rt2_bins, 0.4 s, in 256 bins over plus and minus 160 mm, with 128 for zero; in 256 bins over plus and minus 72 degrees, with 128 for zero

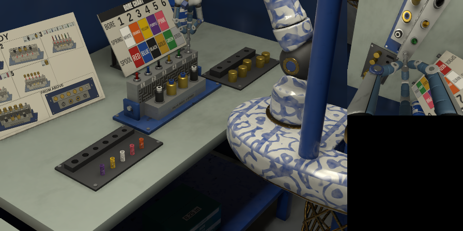R 523 -119 213, -1 -1 -100, 100 1 -1, 12, tips 0 -14 146, 13 7 146, -11 6 147. Base. Camera -531 1280 938, 54 -67 -52, -78 -62 -1

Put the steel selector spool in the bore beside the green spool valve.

0 128 128 103 128 128 128 255 128 128 128 128 128 128 128 128 128 128 128 128
